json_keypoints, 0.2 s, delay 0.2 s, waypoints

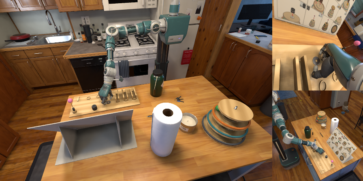R 425 -625 17, 1 1 -100, 79 -61 0, 29, tips 16 16 107, 17 77 107, 6 44 74, -10 40 66, -21 39 59. Base. Camera 1122 -534 667, -76 14 -64, 21 98 -4
{"arm": {"points": [423.5, -626.4, 136.8, 405.6, -610.3, 16.7, 444.3, -640.5, 16.9], "thumb": [16.3, 16.3, 106.7], "index": [16.5, 77.4, 107.0], "middle": [6.1, 43.6, 74.1], "ring": [-9.9, 40.1, 65.9], "little": [-20.9, 39.3, 59.4]}, "base": [0.0, 0.0, 0.000]}

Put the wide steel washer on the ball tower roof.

{"arm": {"points": [420.9, -627.4, 124.8, 401.7, -613.2, 4.7, 441.8, -641.0, 4.9], "thumb": [16.2, 16.0, 106.4], "index": [16.3, 77.2, 107.8], "middle": [5.9, 43.7, 75.0], "ring": [-9.4, 40.1, 65.7], "little": [-21.6, 39.3, 60.1]}, "base": [0.0, 0.7, 0.000]}
